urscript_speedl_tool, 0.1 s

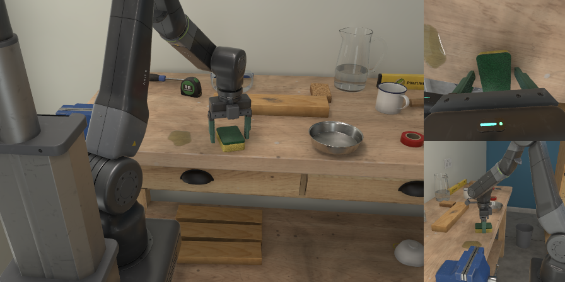R 40 606 1071, 0 100 0, 98 0 20, 90. Camera 631, -1 50 86, 100 2 0

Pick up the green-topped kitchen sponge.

speedl(in_tool([0.000, 0.000, 0.000, 0.00, 0.00, 0.00]), a=5)
rq_move(137)
